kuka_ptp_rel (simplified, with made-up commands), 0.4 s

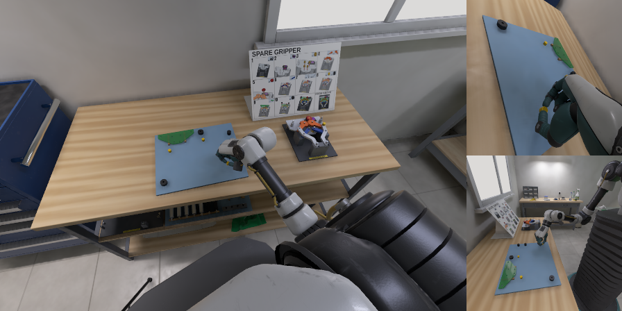R joints 2 18 107 32 -71 -21, 451 -260 836, 4 2 -100, 89 45 4, 1, tips 18 34 106, 19 57 108, 7 44 63, -10 42 56, -22 41 51. Torso joints 400. Base. Head -31 53. Camera 60 -42 1494, 51 -31 -80, -52 -85 0

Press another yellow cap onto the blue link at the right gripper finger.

PTP_REL {A1 -7.76, A2 13.69, A3 3.57, A4 -6.31, A5 7.63, A6 29.91}
GRIP(0.0)
